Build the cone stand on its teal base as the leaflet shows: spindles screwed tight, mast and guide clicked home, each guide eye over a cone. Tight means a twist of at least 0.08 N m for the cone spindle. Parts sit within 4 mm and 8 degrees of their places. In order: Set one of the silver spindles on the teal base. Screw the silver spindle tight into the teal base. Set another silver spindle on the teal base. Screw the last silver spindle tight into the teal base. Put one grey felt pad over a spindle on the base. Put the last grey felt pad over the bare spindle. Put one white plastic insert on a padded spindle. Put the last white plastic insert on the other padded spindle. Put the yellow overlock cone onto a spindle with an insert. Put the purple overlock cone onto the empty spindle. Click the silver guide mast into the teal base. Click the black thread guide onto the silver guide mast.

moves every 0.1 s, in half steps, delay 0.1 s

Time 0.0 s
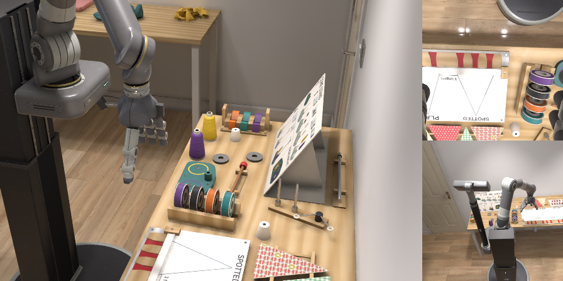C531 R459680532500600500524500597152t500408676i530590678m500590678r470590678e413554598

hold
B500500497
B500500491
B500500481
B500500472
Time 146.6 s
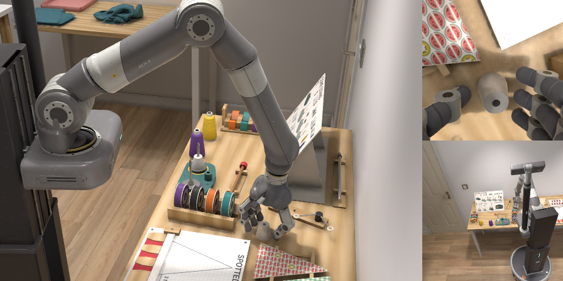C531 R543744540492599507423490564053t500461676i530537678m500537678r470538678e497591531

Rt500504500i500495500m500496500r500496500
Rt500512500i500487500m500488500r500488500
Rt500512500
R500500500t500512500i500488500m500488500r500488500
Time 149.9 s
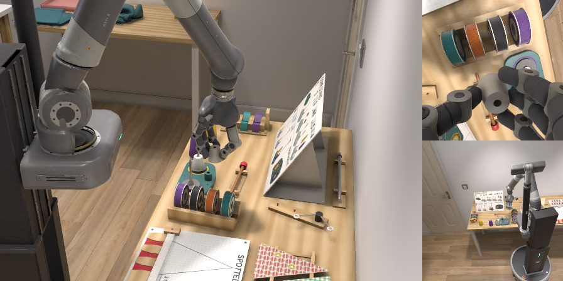C531 R504702579492600506419491557030t500475675i530515676m500528679r470518676e455556545

R434518569
R442524560500496500500
R452528547
R471528530
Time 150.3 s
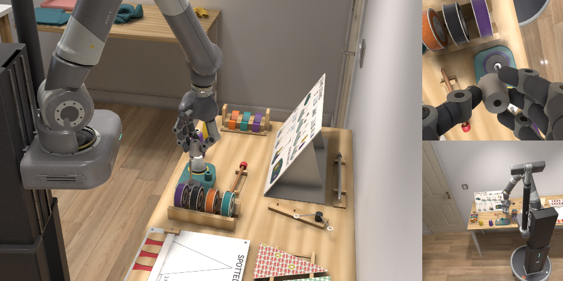C531 R491707592492600505417491555030t500475675i530515676m500528679r470518676e454557552

R486524514
R493514505
hold
hold
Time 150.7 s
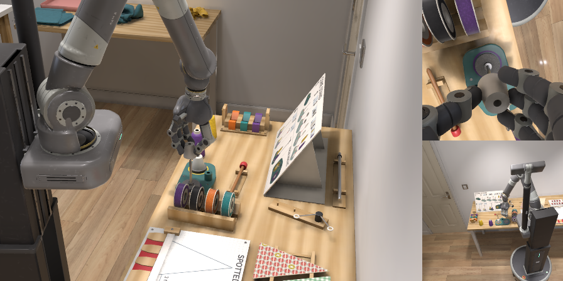C531 R489711594492600505417490555030t500475675i530515676m500528679r470518676e456558554

hold
R505502497505498507500
R507500497508498511500
R507500497
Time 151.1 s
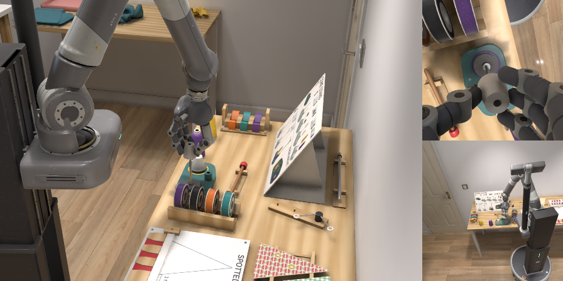C531 R490711593487599509417484554030t500475675i530515676m500528679r470518676e459559552

hold
hold
Rt500508498m500486496
R500504498
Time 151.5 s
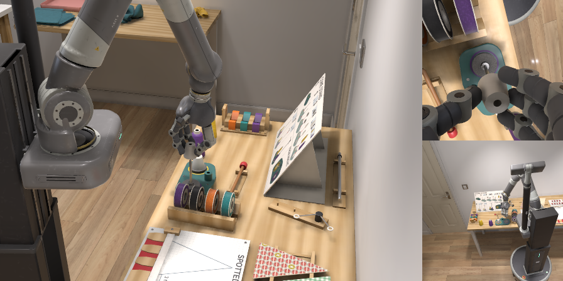C531 R490711594487599509417484554030t500475676i530515676m500528679r470518676e459560551

R500522500
R498544500
R500554500e539528524
R500554500e537530524
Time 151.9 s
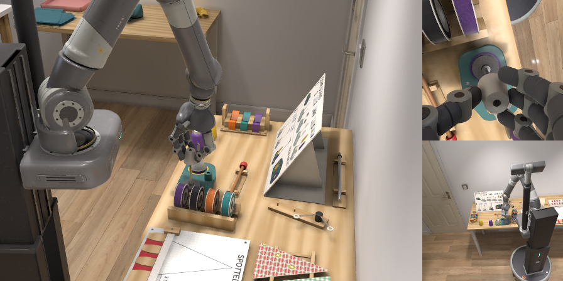C531 R490719594487599509417484554030t500475676i530515676m500528679r470518676e466564555

R498548500e535530520
R498544498e532528515
R500542498e530528515
R500542500e528528515
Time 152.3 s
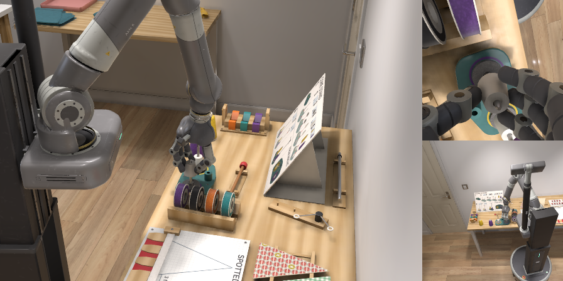C531 R489730594487599509417484554030t500475676i530515676m500528679r470518676e473570558

R500536500e524524512
R500528500e519520509
R500520500e515514508
R500516500t500506498m500489497e511512506
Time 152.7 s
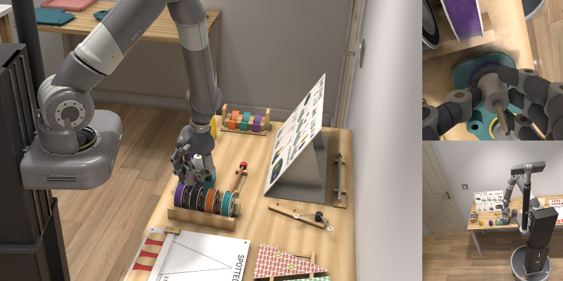C531 R489737594487599509417484554030t500475676i530515676m500528679r470518676e478575561

Rt500502499m500496499e506506503
R500502500t500499500i500501500m500501500r500501500
Rt500498500i500503500m500502500r500502500
Rt500497500i500504500m500503500r500504500
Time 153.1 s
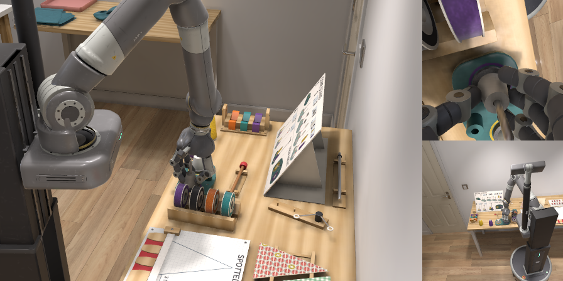C531 R489738594487599509417484554033t500474676i530516676m500530679r470519676e479576561

Rt500495500i500505500m500504500r500505500
Rt500488500i500517501m500510499r500514501
Ri500517501m500507499r500514501
Ri500514501m500503499r500512501
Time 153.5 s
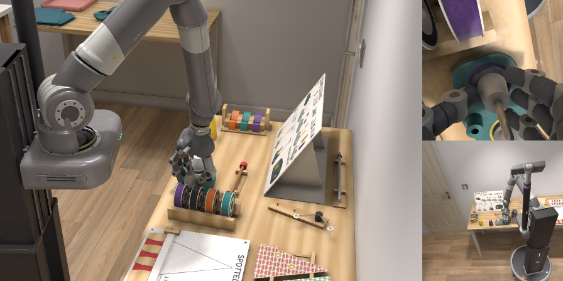C531 R489738594487599509417484554051t500463676i530532677m500538679r470532677e479576561

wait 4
Ri500501500
hold
hold
R500472498
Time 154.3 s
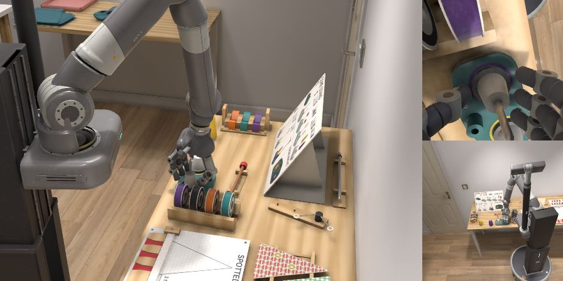C531 R489738594487599509417484554053t500461676i530536678m500537678r470536678e479576561

R500442498
R498426500
R498422500t500496500i500504500m500503500r500505500
R503420509e439454478
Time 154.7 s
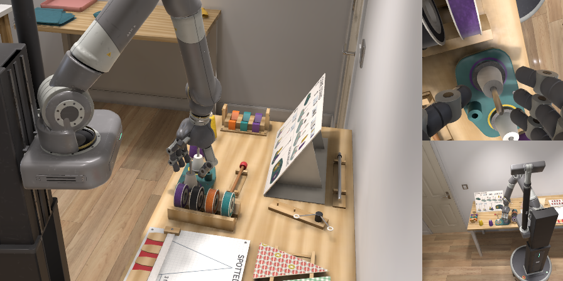C531 R489723594487599509417485554054t500461676i530537678m500537678r470537678e468566555

R505420519m500503500e439460486
R507428544
R512440567
R515456585498500500500
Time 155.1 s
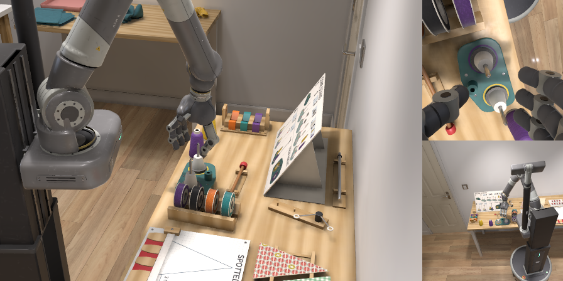C531 R490708600487599509417485554059t500458676i530540678m500540678r470540678e458559555

R517468596
R517478598498500498500
R517486598
R517492600500498498500
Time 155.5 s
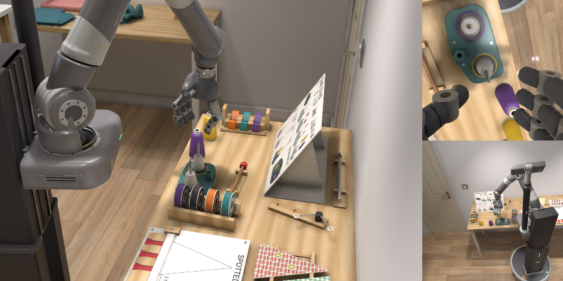C531 R494701621489599507417486554059t500458676i530540678m500540678r470540678e459563564

R519498600500498498500
R519502600500500498500e513538561
R517506600500500498500
R515508600501500496500
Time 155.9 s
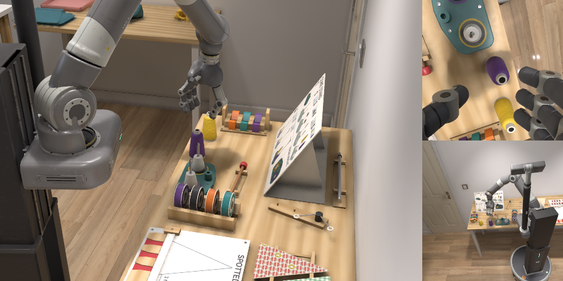C531 R498701644489599506417487554059t500458676i530540678m500540678r470540678e463572577

R517514598501500496500
R517518598
R517524594500500498500
R515528581
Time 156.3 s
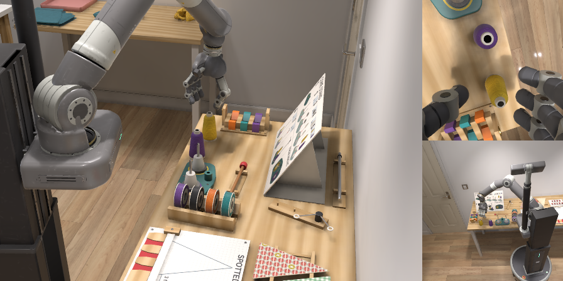C531 R502705668491599505416489554059t500458676i530540678m500540678r470540678e466585591

R512530565500498498500
R508526542
R504524523
R503514509
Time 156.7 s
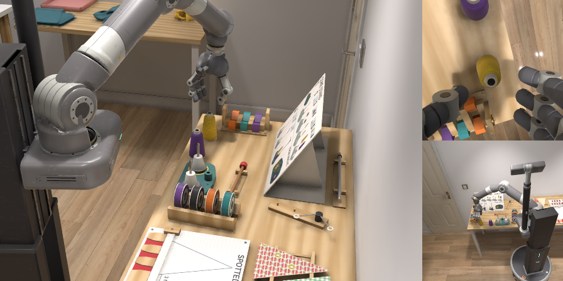C531 R504711678491600504416490553059t500458676i530540678m500540678r470540678e468596599

hold
hold
hold
R501520496
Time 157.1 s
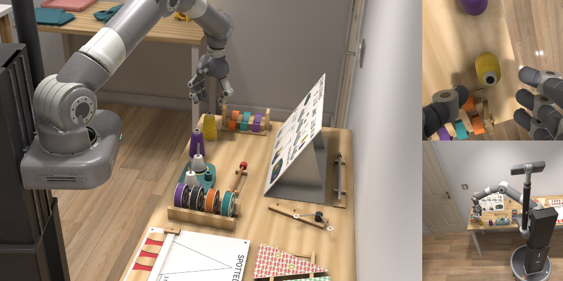C531 R504712679491600505416490553059t500458676i530540678m500540678r470540678e468596599

R501542494
R501554496
R500552500
R500548498
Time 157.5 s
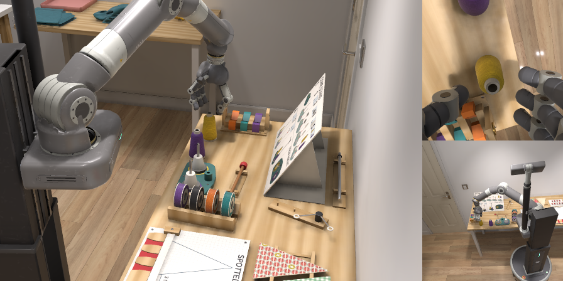C531 R504721679491600505416490553059t500458676i530540678m500540678r470540678e470602601

R500540500
R500532500
R500524500
R500514498
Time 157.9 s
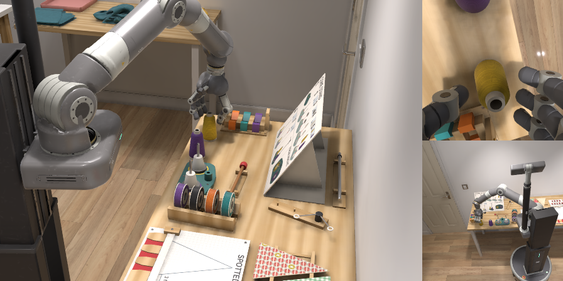C531 R504730679491600505416490553059t500458676i530540678m500540678r470540678e471606603

hold
hold
Rt500504500i500497501m500496500r500496501
Rt500512500i500489501m500488500r500489501
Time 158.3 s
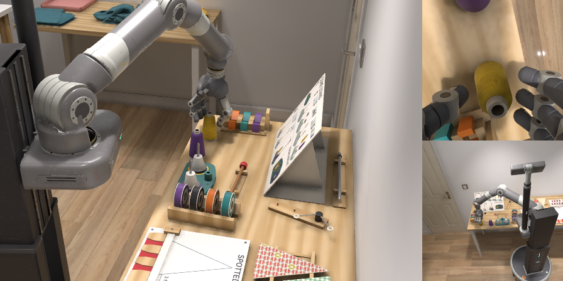C531 R504731678491600505416490553059t500458676i530540678m500540678r470540678e471606603

Rt500512500i500488500m500488500r500488500
Rt500511500i500489500m500489500r500489500
Rt500500499i500501499m500501499r500501499
Rt500503498i500502499m500499498r500501499
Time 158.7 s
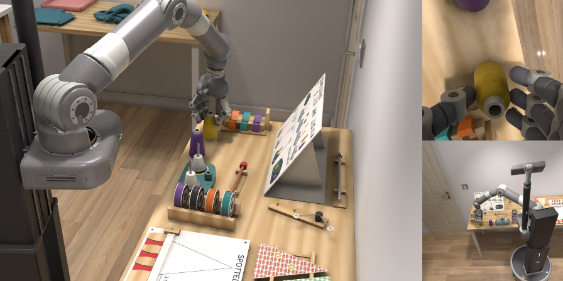C531 R504731678491600505416490553041t500468676i530528678m500531679r470528678e471606603

Rt500507497i500500499m500496498r500500499
hold
Rt500509498i500495499m500492499r500495499
Ri500495499m500491498
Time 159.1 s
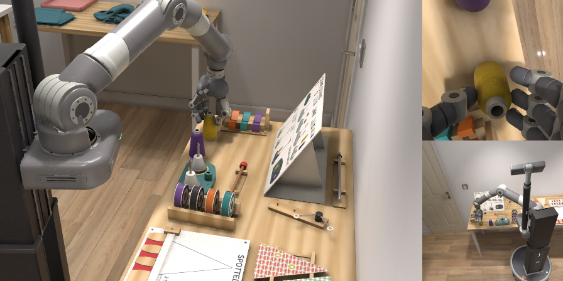C531 R504731678491600505416490553039t500470674i530528677m500532678r470529677e471606603

Rm500490498r500496499
Ri500497500m500489498r500497500
Rt500507499m500488498
R500494500
R500476500t500508498i500499500r500499500e486482500
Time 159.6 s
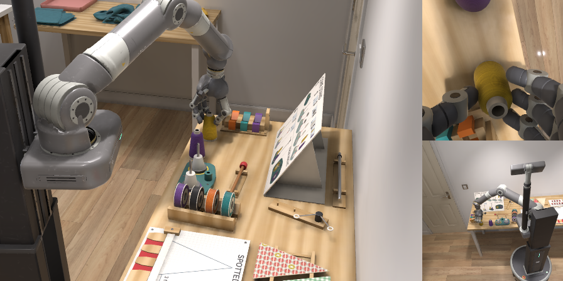C531 R504730678492600505416490553038t500470675i530524677m500532678r470524677e471606603

R498454498t500509498i500498500r500498500e485468494
R497428493
R498410486m500487497
R496400473
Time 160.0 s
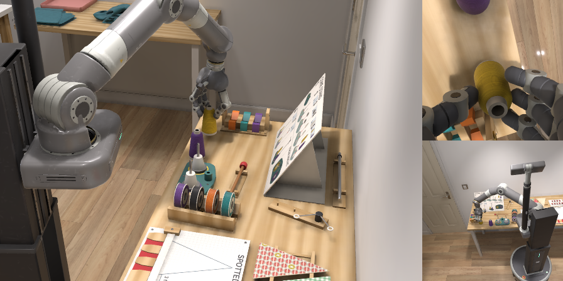C531 R504716677492600505416490553038t500471675i530522677m500532679r470522677e468596599

R492402458
R489410442500502500500
R487420427
R486436413
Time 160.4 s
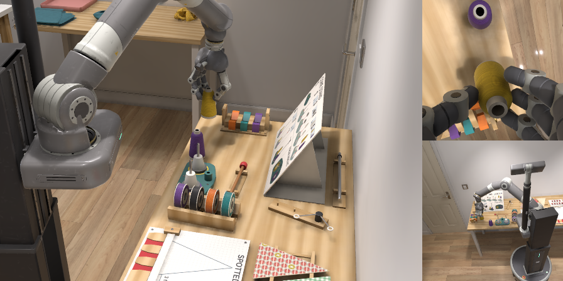C531 R502698667492600506416490554038t500471675i530522677m500532679r470522677e463578586

R485452404
R484470396
R483484392e467450438
R483498392498502502500
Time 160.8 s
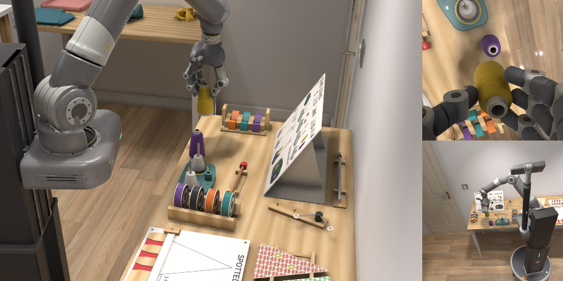C531 R499689646492600506416490554038t500471675i530522677m500532679r470522677e456565571

R482510396
R484524408
R490532425
R493534452
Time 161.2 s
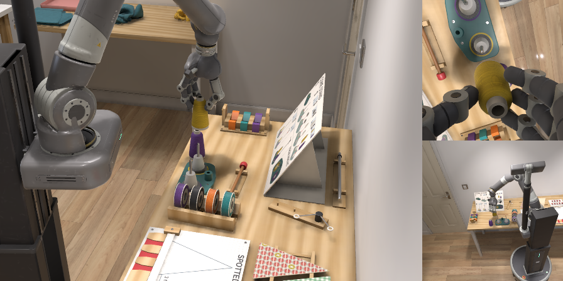C531 R495693622492599506417490554038t500471675i530522677m500532679r470522677e453559561

R496530475
R497516491
R500504498
hold
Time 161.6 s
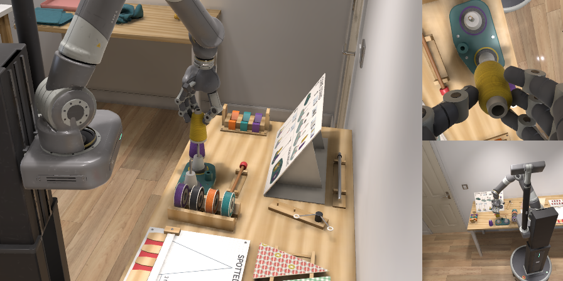C531 R495697619492600506417490554038t500471675i530522677m500532679r470522677e454560561

hold
R500520500
R498542500
R500558500
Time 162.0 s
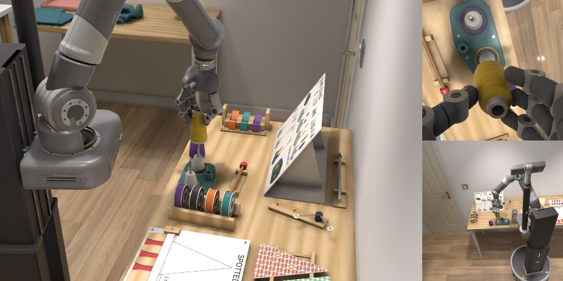C531 R495701619492600505417490554038t500471675i530522677m500532679r470522677e456562563

R500562500
R498558500
R498548500
R500542500
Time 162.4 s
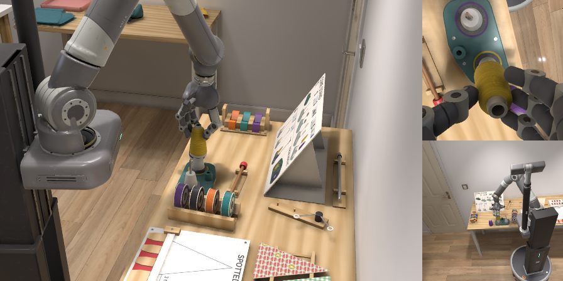C531 R494714619492600505417490554038t500471675i530522677m500532679r470522677e463567568

R500538498t500509498i500499500m500486497r500499500e513518522
R500530498e509514518
R500522500
R500516500
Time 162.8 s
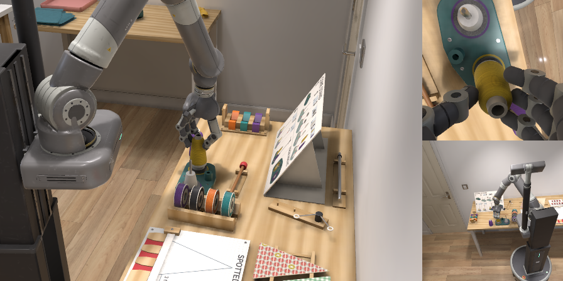C531 R495722619492600505417490554038t500471676i530521677m500532679r470522677e466571572

R500514498t500507498m500489497
R500508500t500502499m500496499
Rt500499500i500501500m500501500r500501500
Rt500498500i500503500m500502500r500503500
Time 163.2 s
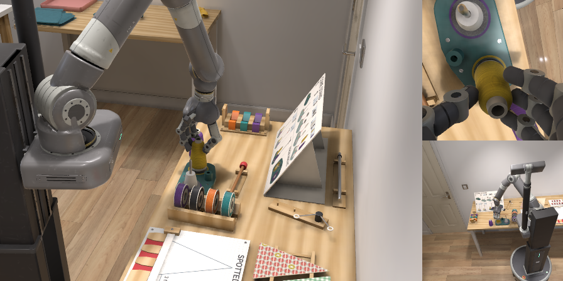C531 R495724619492600506417490554040t500470676i530521677m500533679r470521677e467572573

Rt500497500i500504500m500503500r500504500
Rt500496500i500505500m500504500r500505500
Rt500488500i500514501m500510499r500514501
Rt500490500i500514501m500506499r500514501
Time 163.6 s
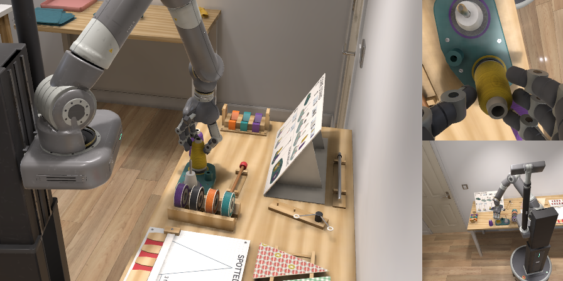C531 R495724619492600505417490554054t500463676i530531677m500540679r470531677e467572573

Rm500502499r500511501
Rt500497500i500506501
Rm500498500
Rr500501500
Rr500501500
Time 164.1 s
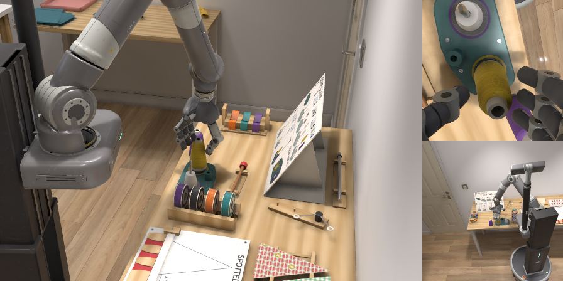C531 R495724619492600505417490554058t500459676i530539678m500540678r470539678e467572573

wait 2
R500474500
R500450500t500499500i500501500m500501500r500502500
R500442502
R498448512
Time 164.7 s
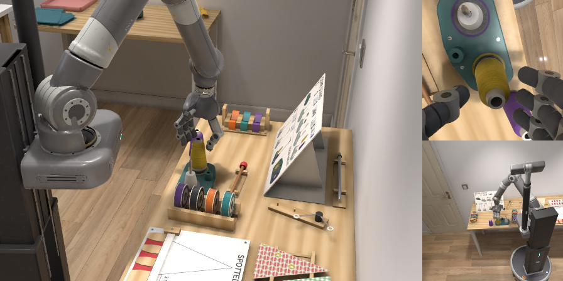C531 R495717619492600506417490554058t500458676i530539678m500540678r470540678e463568569

R498456536t500499500i500501500
R497464558
R498476577
R496490587
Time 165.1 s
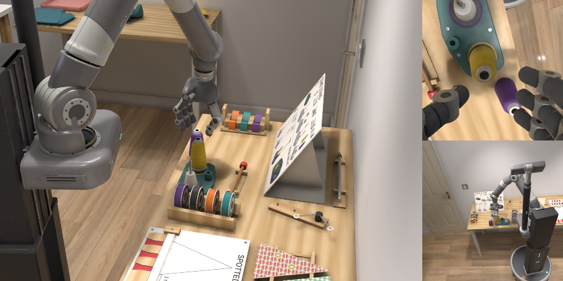C531 R494708629492600506417490554059t500458676i530540678m500540678r470541678e460567572

R496504578500498500500
R496514564
R498522540
R499522518e500516524
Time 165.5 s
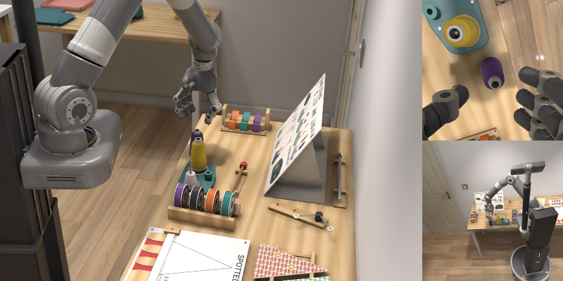C531 R493710645492600505416491554060t500458676i530540678m500540678r470541678e462573580

R499514506e498508514
Re500502502
hold
hold
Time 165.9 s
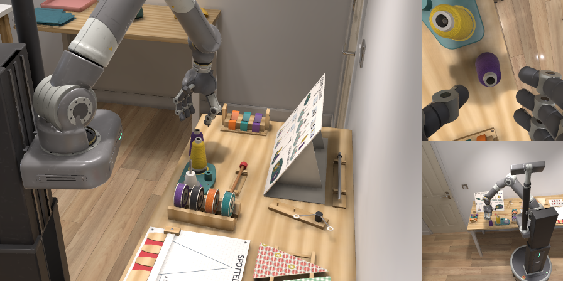C531 R493712646492600505416490554060t500458676i530540678m500540678r470541678e461574582

R500520500
R500542500
R502554498
R502552498
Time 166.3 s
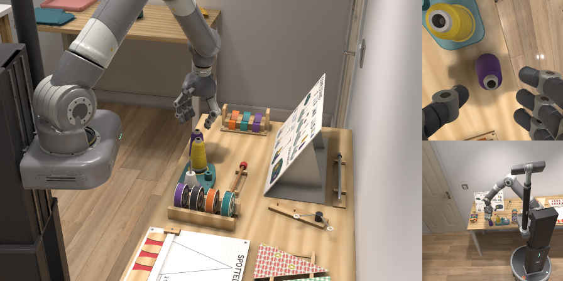C531 R493720646492600505416490554060t500458676i530540678m500540678r470541678e464578585

R500548498
R500542500
R500532500
R500524500
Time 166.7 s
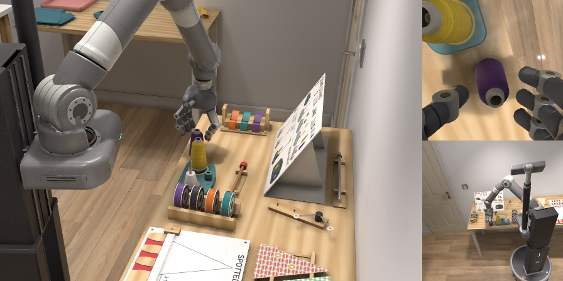C531 R493729646492600505416490554060t500458676i530540678m500540678r470541678e468584588

R498512500
hold
hold
Rt500504500i500496500m500496500r500496500
